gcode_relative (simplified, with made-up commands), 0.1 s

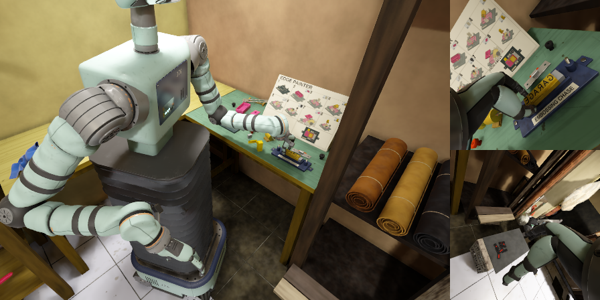R 242 -321 65, 0 0 -100, 100 0 0, 81, tips 13 -10 103, 18 89 104, 3 90 105. L 452 290 33, 0 0 -100, -45 -89 0, 10, tips 13 -23 104, 13 -54 105, 6 -37 53. Base. Camera 439 -581 725, -23 73 -64, 95 30 0

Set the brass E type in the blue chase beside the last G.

T2 G91 G1 X0.3 Y-0.2 Z-0.1 A0.0 B0.0 C0.0 S12.0
T2 M100 (thumb) -0.1 1.2 0.1
T2 M100 (index) 0.1 -2.0 0.1
